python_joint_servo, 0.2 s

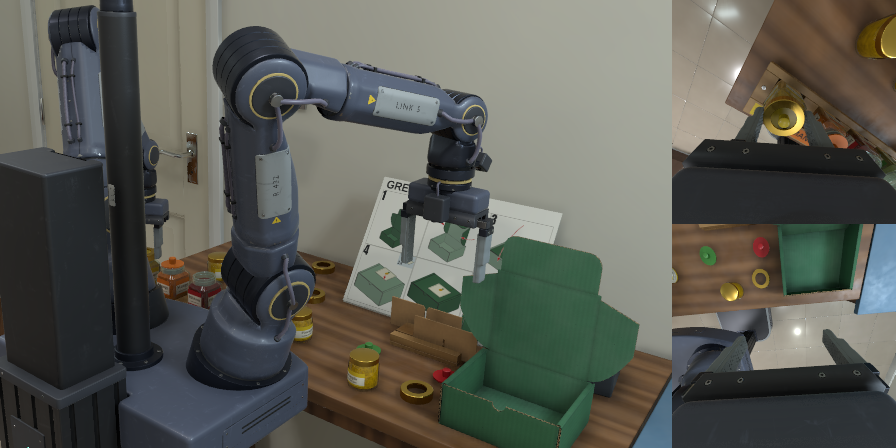R joints 15 -20 -11 114 -22 78 -22, 230 -398 293, 0 0 -100, 0 -100 0, 110. L joints 1 13 -33 125 -17 34 11, 305 373 100, 0 0 -100, 49 -87 0, 57. Torso joints 540. Base. Camera -708 -857 686, 78 54 -31, 58 -81 4
right.servo_j([0.257, -0.354, -0.193, 1.983, -0.390, 1.366, -0.389])
right.gripper.move(0.110)
left.servo_j([0.020, 0.228, -0.571, 2.176, -0.301, 0.602, 0.184])
left.gripper.move(0.057)
torso.move(0.540)
base.move(0.000, 0.000, 0.000)

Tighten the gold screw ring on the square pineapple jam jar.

left.servo_j([0.110, 0.214, -0.469, 2.175, -0.346, 0.614, -0.273])
left.gripper.move(0.045)
